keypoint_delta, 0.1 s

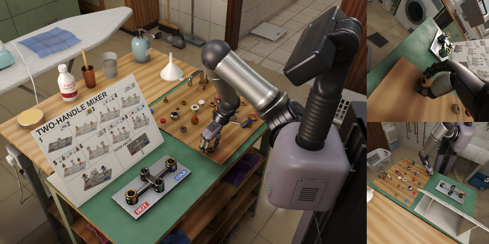R 98 977 931, 0 100 0, -80 0 -60, 30, tips 13 18 104, 20 61 105, 5 61 105, -9 34 55. Base. Camera 1000, -1 67 74, 100 1 0

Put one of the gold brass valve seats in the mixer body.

R500500500493500495507500505t500505500i500495500m500495500r500500500 B500500500
